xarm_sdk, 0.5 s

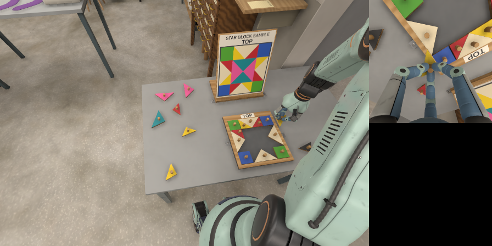R 372 -296 84, 0 -1 -100, 90 44 -1, 7, tips 0 -12 146, 10 6 146, -9 6 146. Base. Head -8 60. Camera 38 201 722, 49 -7 -87, -14 -99 0
arm.set_servo_cartesian([371.8, -296.2, 83.6, -179.6, 0.3, 116.3])
arm.set_gripper_position(41)
arm.move_thumb(0.0, -11.8, 146.0)
arm.move_index(10.0, 5.6, 146.2)
arm.move_middle(-9.3, 5.8, 146.4)
base.move(0.0, 0.0, 0.0)
head.move(-8.1, 60.0)

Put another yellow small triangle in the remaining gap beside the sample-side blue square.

arm.set_servo_cartesian([352.3, -250.2, 50.0, -179.5, -0.2, 119.7])
arm.set_gripper_position(0)
arm.move_thumb(0.0, -1.6, 140.5)
arm.move_index(-3.2, -1.9, 137.7)
arm.move_middle(3.7, -2.2, 137.9)
base.move(0.0, -0.1, 0.0)
